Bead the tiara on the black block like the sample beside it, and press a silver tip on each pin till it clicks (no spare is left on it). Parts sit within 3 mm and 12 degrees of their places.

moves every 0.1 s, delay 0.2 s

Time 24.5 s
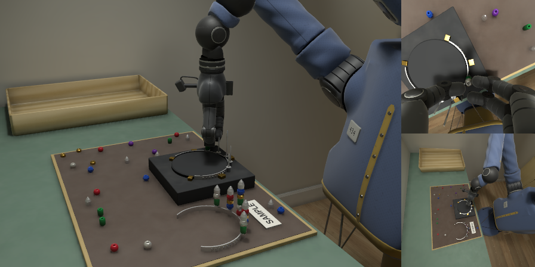C522 R507601490500600500512500599008t500483659i515516661m485510659e516487597

R507473489500487500500t500499499m500506501
R511476483501483500500
R515482477501481500500
R517489474500481500500
R518495473500481500500e501492478
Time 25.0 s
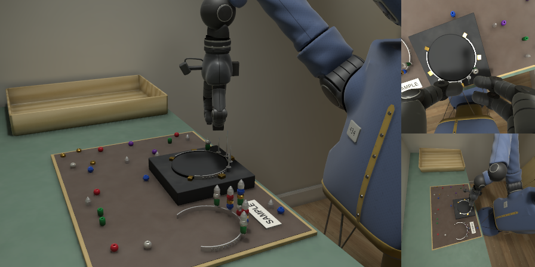C522 R510590486500600500494500600017t500479659i515519660m485518660e522480595

R518499473500481500500e500493477
R519503472500481500500e497495476
R518505473499482499500e495498476
R518507473499482499500
R518509474499481500500
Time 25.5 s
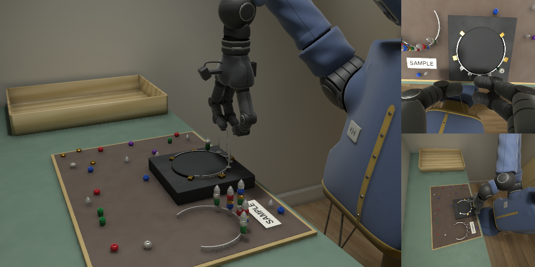C522 R520588471500600501457499590017t500479658i515519660m485519660e523474581

R518510474500481500500
R517511474500481500500
R517513475499481500500
R516515476499482500500e495503474
R515517477499482500500e496503473
